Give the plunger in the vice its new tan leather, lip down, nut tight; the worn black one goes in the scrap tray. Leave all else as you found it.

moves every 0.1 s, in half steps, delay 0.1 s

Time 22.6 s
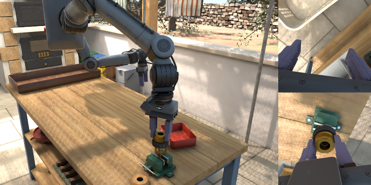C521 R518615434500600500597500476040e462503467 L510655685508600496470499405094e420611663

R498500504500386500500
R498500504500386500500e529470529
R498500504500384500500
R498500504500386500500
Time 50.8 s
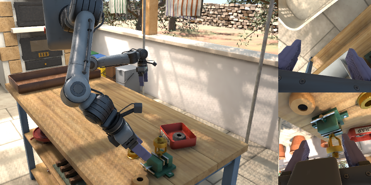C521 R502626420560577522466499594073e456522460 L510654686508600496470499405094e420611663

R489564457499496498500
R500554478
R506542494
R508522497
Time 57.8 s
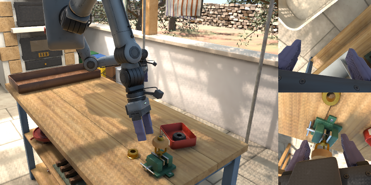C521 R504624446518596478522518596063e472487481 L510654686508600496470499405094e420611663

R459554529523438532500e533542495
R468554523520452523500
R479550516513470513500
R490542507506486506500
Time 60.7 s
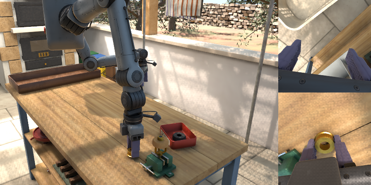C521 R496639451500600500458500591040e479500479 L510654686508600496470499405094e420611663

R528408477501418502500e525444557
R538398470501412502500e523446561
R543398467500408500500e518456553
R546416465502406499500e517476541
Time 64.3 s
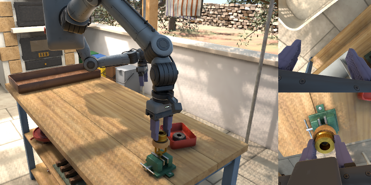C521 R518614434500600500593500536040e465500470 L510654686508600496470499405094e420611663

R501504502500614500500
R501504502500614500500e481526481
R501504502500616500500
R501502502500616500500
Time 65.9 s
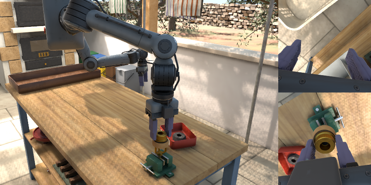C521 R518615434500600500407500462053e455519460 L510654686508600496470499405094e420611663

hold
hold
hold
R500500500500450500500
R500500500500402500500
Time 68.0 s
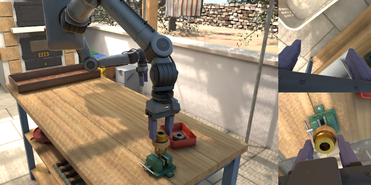C521 R518615434500600500573500568053e468497473 L510654686508600496470499405094e420611663

R500498500500386500500
R500500500500386500500
R500500500500386500500
R500500500500388500500
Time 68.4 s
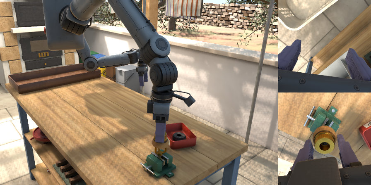C521 R518615434500600500494500600053e475494479 L510654686508600496470499405094e420611663

R502500499500388500500
R500500500502386499500
R499500498502386499500
R499500498500386500500
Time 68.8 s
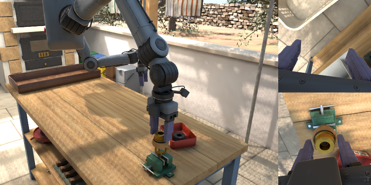C521 R518615434500600500420500560053e482494485 L510654686508600496470499405094e420611663

R500500500500388500500
R502500499500388500500
R500500500500386500500
R500500500500394500460
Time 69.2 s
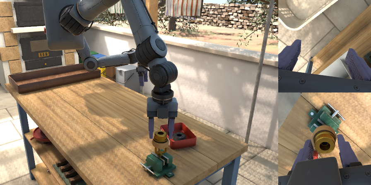C521 R518615434500600500401500489053e487496489 L510654686508600496470499405094e420611663

R500500500501436502460
R500500500501478502460
hold
hold
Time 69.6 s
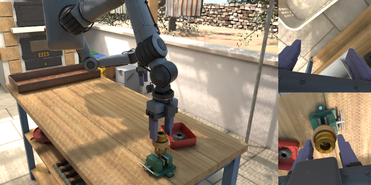C521 R518615434499600500419499442047e491499492 L510654686508600496470499405094e420611663

R500500500500500500460
hold
hold
R500500500500550500500
R500500500499598498500
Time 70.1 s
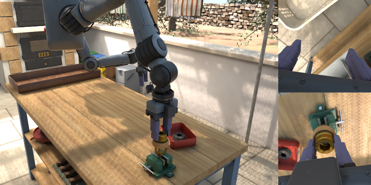C521 R518615434499600500416499446039e490498491 L510654686508600496470499405094e420611663

R500500500499612498500
R500500500500612500500
R501500502500614500500
R501500502500614500500e473492477
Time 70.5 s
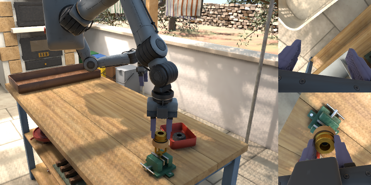C521 R518615434499600500404499527039e483495486 L510654686508600496470499405094e420611663

R500500500499614498500
R500500500499614498500
R500500500500614500500
R500500500499614498500
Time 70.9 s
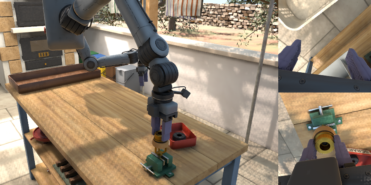C521 R518615434499600500459500591039e476494480 L510654686508600496470499405094e420611663

R500500500499614498500
R500500500500614500500
R500500500500614500500
R500500500498612501500
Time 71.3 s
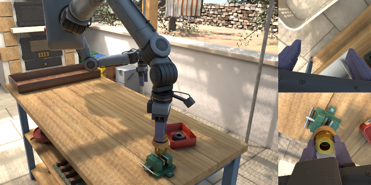C521 R518615434500600501544500590039e469497474 L510654686508600496470499405094e420611663

R500500500498614501500
R500500500498614501500
R500500500498614501500e481522481
R500500500498614501500
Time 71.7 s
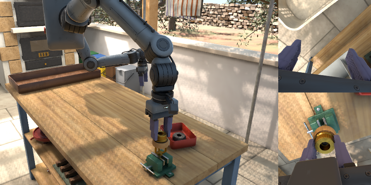C521 R518615434500600500597500525039e463501468 L510654686508600496470499405094e420611663

R500500500498614501500
R500500500498614501500
R500500500500614500500
R500500500500614500500
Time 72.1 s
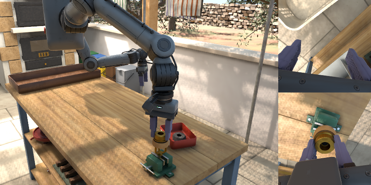C521 R518615434500600500581500442039e459508464 L510654686508600496470499405094e420611663

R500500500500612500500
R500500500500614500500
R500500500500614500500
R500500500500614500500
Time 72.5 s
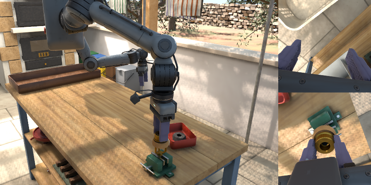C521 R518615434500600500508500400039e456514462 L510654686508600496470499405094e420611663

R500500500500614500500
R500500500500614500500
R500500500500614500500
R500500500500606500514
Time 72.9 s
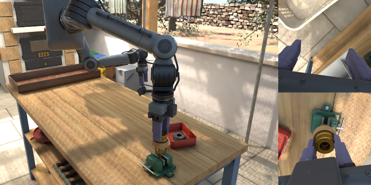C521 R518615434500600500430500429039e455518460 L510654686508600496470499405094e420611663

R500500500500566500500
R500500500500524500500
hold
hold
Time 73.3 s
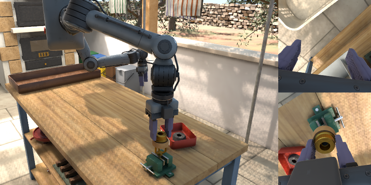C521 R518615434500600500407500463053e454519460 L510654686508600496470499405094e420611663

hold
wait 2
R500500500500452500500
R500500500500402500500e508484505
R500500500500386500500
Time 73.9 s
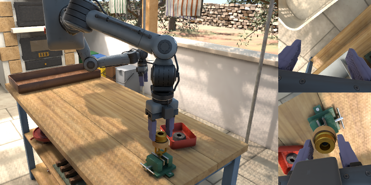C521 R518615434500600500419500441053e455518461 L510654686508600496470499405094e420611663

R500500500500386500500
R501500502500386500500
R500500500500386500500
R500500500500386500500
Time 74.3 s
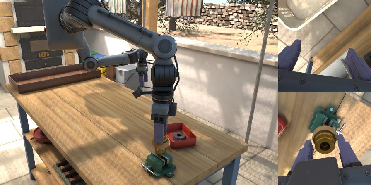C521 R518615434500600500493500400053e456514462 L510655686508600496470499405094e420611663

R500500500500386500500e512472511
R500498500500386500500
R500500500500386500500
R500500500502388499500
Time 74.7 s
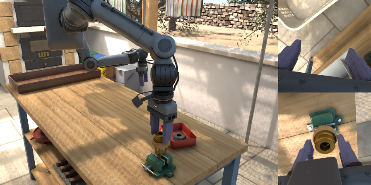C521 R518615434500600500572500431053e459508464 L510654686508600496470499405094e420611663

R500500500500386500500
R500500500500386500500e524468522
R500500500500386500500
R500498500500388500500
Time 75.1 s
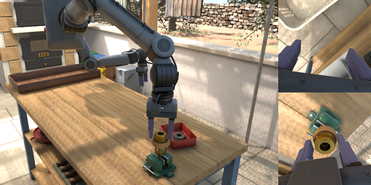C521 R518615434500600500599500510053e464501469 L510655686508600496470499405094e420611663

R500500500500386500500
R500500500500386500500
R500500500502388499500
R500500500502386499500
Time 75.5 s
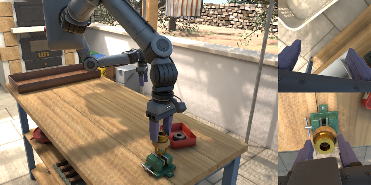C521 R518615434499600500565501576053e468497473 L510654686508600496470499405094e420611663

R500500500500386500500
R500498500500386500500
R500498500500386500500
R501500497500388500500
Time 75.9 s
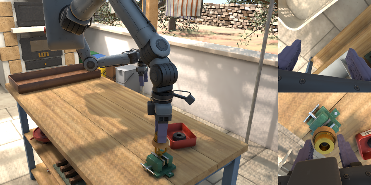C521 R518615434499600500473500596053e476494480 L510654686508600496470499405094e420611663

R502500499502388499500e536502529
R500500500502386499500
R500500500500386500500
R500500500500386500500
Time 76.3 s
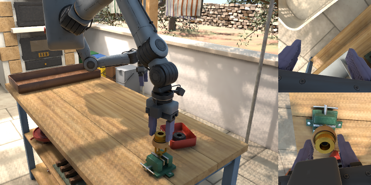C521 R518615434500600500409500542053e484495486 L510654686508600496470499405094e420611663

R500500500500388500500
R500500500502388499500
R500500500502394499460
R500500500500434500460
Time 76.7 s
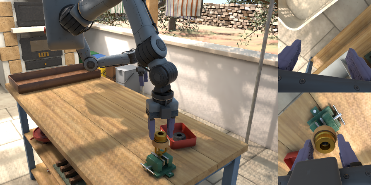C521 R518615434500600500405500468053e489497490 L510654686508600496470499405094e420611663

R500500500500478500460
hold
hold
hold
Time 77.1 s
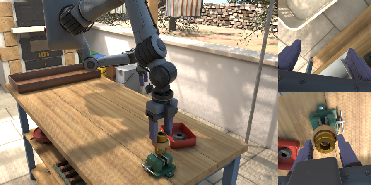C521 R518615434500600500419500442053e491499492 L510654686508600496470499405094e420611663

hold
hold
R500500500500500500460
hold
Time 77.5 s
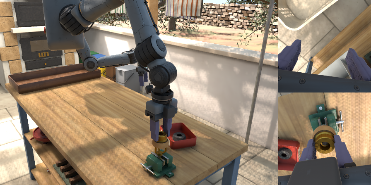C521 R518615434500600500419500442040e491499492 L510654686508600496470499405094e420611663

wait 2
R500500500500548500500
R500500500500596500500
R500500500500612500500
R500500500500614500500
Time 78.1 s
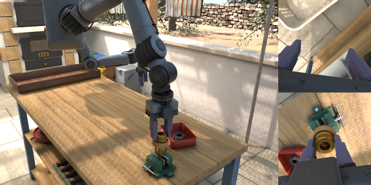C521 R518615434500600500401500484040e486496488 L510654686508600496470499405094e420611663

R500500500500614500500
R500500500500614500500
R500500500500614500500
R500500500500614500500
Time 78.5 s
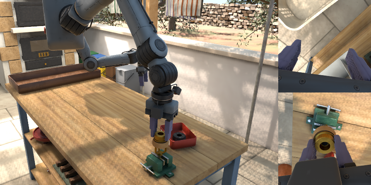C521 R518615434500600500425500566040e479494482 L510654686508600496470499405094e420611663

R500500500500614500500
R500500500500614500500
R500500500500614500500
R500500500500612500500
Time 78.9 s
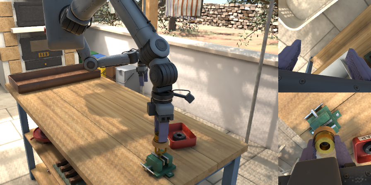C521 R518615434500600500502500600040e472495476 L510654686508600496470499405094e420611663

R500500500500614500500e476514478
R500500500500614500500
R500500500500614500500
R500500500500614500500
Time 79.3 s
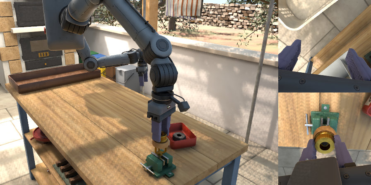C521 R518615434500600500570500571040e468498472 L510654686508600496470499405094e420611663

R500500500500612500500
R500500500500612500500
R500500500500614500500
R500500500500614500500
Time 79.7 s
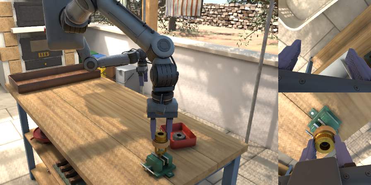C521 R518615434500600500598500482040e461505466 L510654686508600496470499405094e420611663

R500500500500614500500
R501500502500614500500e487524487
R500500500500614500500
R500500500500614500500
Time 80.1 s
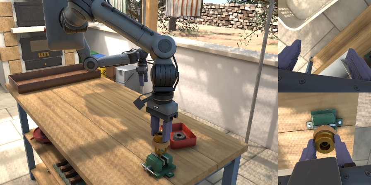C521 R518615434499600500550500413040e458511463 L510654686508600496470499405094e420611663

R500500500500614500500
R500500500500614500500
R500500500500614500500
R500500500500614500500
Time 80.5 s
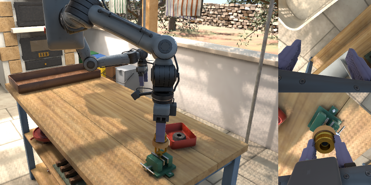C521 R518615434499600500466500406040e455516461 L510654686508600496470499405094e420611663

R500500500500614500500
R500500500498606501513
R500500500498566501500
hold
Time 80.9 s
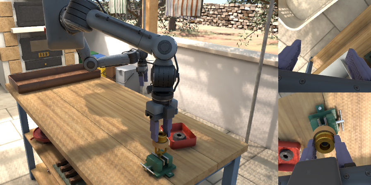C521 R518615434500600500409500459040e455519460 L510654686508600496470499405094e420611663

R500500500500504500500
hold
hold
hold
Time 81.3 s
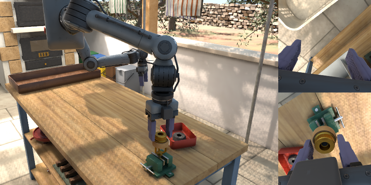C521 R518615434500600500407500463053e455519460 L510654686508600496470499405094e420611663

R503500501500450500500
R501500502500402500500
R500500500500388500500
R499500498500388500500
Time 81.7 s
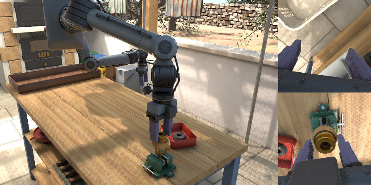C521 R518615434500600500434500425053e455518460 L510654686508600496470499405094e420611663

R500500500500386500500e507476507
R500500500500386500500
R500500500500386500500
R500500500500386500500
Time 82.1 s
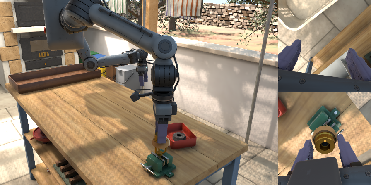C521 R518615434500600500515500401053e456514462 L510654686508600496470499405094e420611663

R500498500500386500500
R500500500500386500500
R500500500500386500500e518468517
R500500500501386502500
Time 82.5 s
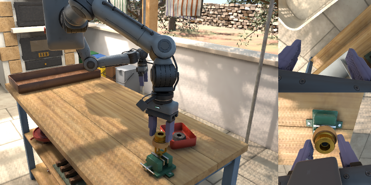C521 R518615434500600500590500457053e460506465 L510654686508600496470499405094e420611663

R500500500500386500500
R500500500502386499500
R500498500502386499500
R500500500500388500500
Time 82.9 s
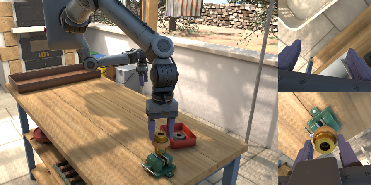C521 R518615434500600500591500542053e465501469 L510655686508600496470499405094e420611663

R500500500500386500500
R500500500500386500500
R500498500502386499500e531480530
R499500498502388499500
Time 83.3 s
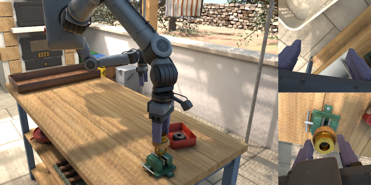C521 R518615434499600500527500596053e471496475 L510655686508600496470499405094e420611663

R500500500500388500500
R500500500500386500500
R502500499502386499500
R502500499502388499500
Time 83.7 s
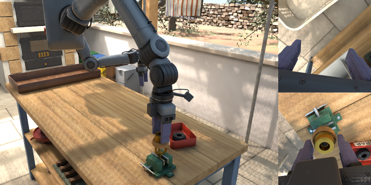C521 R518615434499600500444499583053e478495481 L510654686508600496470499405094e420611663

R500498500500388500500
R500500500500386500500
R500500500502386499500
R500500500502386499500
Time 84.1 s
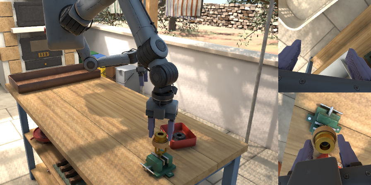C521 R518615434500600500401500511053e485496487 L510654686508600496470499405094e420611663

R499500498500386500500
R500500500500396500460
R501500502500436500460
R500500500500478500460
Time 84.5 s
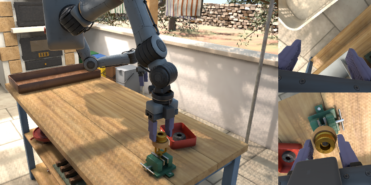C521 R518615434500600500418500443053e491499491 L510654686508600496470499405094e420611663

hold
R499500498500500500460
R500500500500500500490
R500500500500500500490
R500500500500500500490
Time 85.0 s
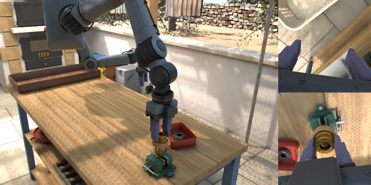C521 R518615434500600500419500442039e491499491 L510654686508600496470499405094e420611663

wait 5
R500500500500548500500
R500500500500598500500
R500500500500614500500
R500500500500614500500
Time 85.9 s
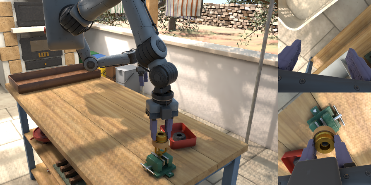C521 R518615434499600500400499496039e486496488 L510654686508600496470499405094e420611663

R500500500500614500500
R500500500500614500500
R500500500500614500500
R500500500499614498500e469498475
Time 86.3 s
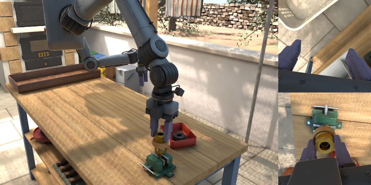C521 R518615434499600500432499574039e479495482 L510654686508600496470499405094e420611663

R500500500499614498500
R500500500500614500500
R500500500500614500500
R500500500500614500500
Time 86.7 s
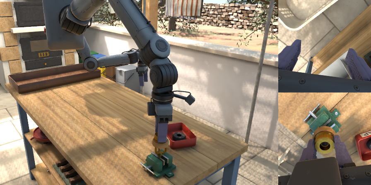C521 R518615434500600500513500599039e472496476 L510654686508600496470499405094e420611663

R500500500500614500500
R500500500500614500500
R500500500500614500500
R500500500500614500500e477520479
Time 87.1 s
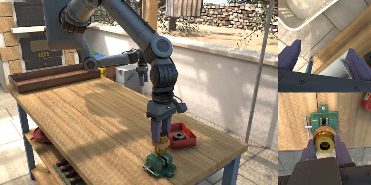C521 R518616434500600500584500554039e465500470 L510654686508600496470499405094e420611663

R500500500500614500500
R500500500500614500500
R500500500500614500500
R501500502500614500500
